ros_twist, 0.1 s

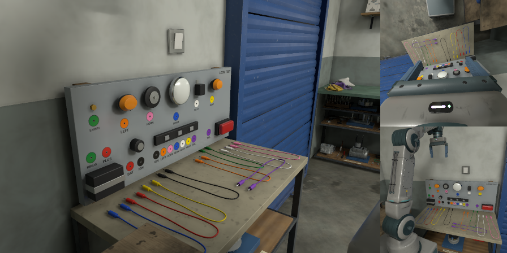R 500 13 624, 0 0 -100, 0 100 0, 110. Base. Camera 85 620 453, 69 -67 -29, -69 -72 0

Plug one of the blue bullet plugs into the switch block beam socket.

twist: {linear: {x: 0.000, y: 0.000, z: 0.000}, angular: {x: 0.00, y: 0.00, z: 0.00}}
gripper: {position: 0.110}
cmd_vel: {linear: {x: 0.126, y: 0.000}, angular: {z: 0.00}}
